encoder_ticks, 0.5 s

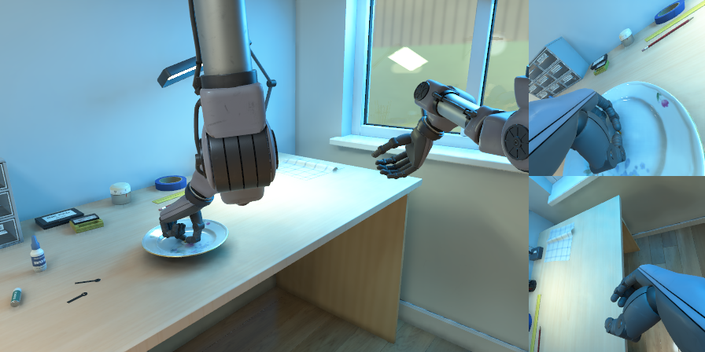R joints -4 6 106 30 -69 87, 479 -196 178, 31 86 -40, 44 -50 -75, 27, tips 15 26 124, 22 68 126, 5 68 125, -13 68 122, -33 69 110. L joints -6 -5 74 -45 -57 81, 394 316 18, 0 0 -100, -49 -87 0, 0, tips 15 -34 108, 21 -53 109, 5 -43 70, -11 -40 63, -27 -38 56. Torso joints 586. Base. Camera -456 217 430, 95 -11 -29, -12 -99 -2
1998,2118,3259,2386,1260,3034,27,15,26,124,22,68,126,5,68,125,-13,68,122,-33,69,110,1985,1993,2895,1539,1405,2966,0,15,-34,108,21,-53,109,5,-43,70,-11,-40,63,-27,-38,56,586,0,0,2048

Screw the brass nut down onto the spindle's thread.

1998,2117,3260,2385,1260,3034,27,15,27,124,23,68,126,5,68,125,-13,69,122,-32,69,110,1918,2067,3000,1838,1606,2424,0,15,-36,107,21,-52,108,5,-43,70,-11,-40,63,-27,-38,57,586,0,0,2048
